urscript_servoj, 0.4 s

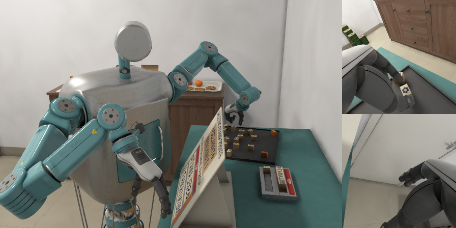R joints 66 51 -35 132 55 -107 55, 468 -239 176, 0 0 -100, 100 0 0, 96, tips 15 -12 123, 21 106 124, 4 106 125. L joints 52 116 -77 116 83 -96 -158, 119 625 58, -7 40 -91, 98 17 0, 18, tips 15 -24 125, 15 -70 125, 6 -44 74. Torso joints 260. Base. Camera 1032 -710 650, -68 66 -32, 71 71 -3
servoj([1.1518, 0.8820, -0.6097, 2.2962, 0.9672, -1.8627, 0.9616]) # right
rq_move(0) # right
set_thumb([0.015, -0.012, 0.123]) # right
set_index([0.021, 0.106, 0.124]) # right
set_middle([0.004, 0.106, 0.125]) # right
servoj([0.9045, 2.0266, -1.3460, 2.0180, 1.4524, -1.6681, -2.7639]) # left
rq_move(207) # left
set_thumb([0.015, -0.024, 0.125]) # left
set_index([0.015, -0.070, 0.125]) # left
set_middle([0.006, -0.044, 0.074]) # left
set_torso([0.260])
set_base([0.000, 0.000, 0.0000])

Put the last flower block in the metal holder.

servoj([0.8876, 2.0140, -1.4022, 2.0171, 1.4294, -1.6042, -2.7399]) # left
rq_move(208) # left
set_middle([0.006, -0.043, 0.074]) # left
